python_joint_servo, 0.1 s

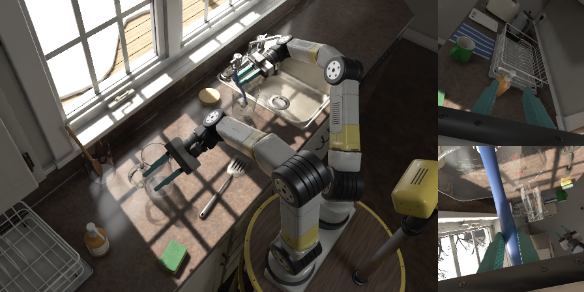R joints 48 41 20 75 49 89 -118, 645 -295 221, 25 93 -27, -96 26 0, 24. L joints -13 3 1 118 -74 76 -39, 526 313 303, 29 82 -49, 92 -10 38, 43. Camera 24 726 1294, 34 -51 -79, -78 -62 7
right.servo_j([0.831, 0.709, 0.349, 1.305, 0.860, 1.559, -2.055])
right.gripper.move(0.024)
left.servo_j([-0.233, 0.056, 0.018, 2.067, -1.291, 1.327, -0.675])
left.gripper.move(0.043)

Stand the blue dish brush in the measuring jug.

right.servo_j([0.834, 0.738, 0.344, 1.326, 0.846, 1.530, -2.099])
right.gripper.move(0.000)
